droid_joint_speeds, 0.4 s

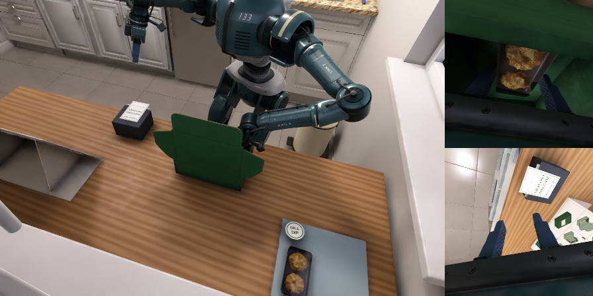R joints 78 62 -59 130 -101 101 -87, 404 -238 1056, 34 0 -94, 46 87 17, 45. L joints 79 71 -109 121 67 -45 -6, 392 241 834, 25 -29 -93, 88 47 9, 69. Torso joints 401. Base. Camera 852 670 1621, -48 -45 -75, -71 70 3

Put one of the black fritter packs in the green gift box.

[0.00, 0.00, 0.00, 0.00, 0.00, 0.00, 0.00, 0.59, -0.06, -0.04, -0.02, -0.06, -0.05, 0.06, 0.01, 0.21, 0.000, 0.000, 0.000, 0.000]
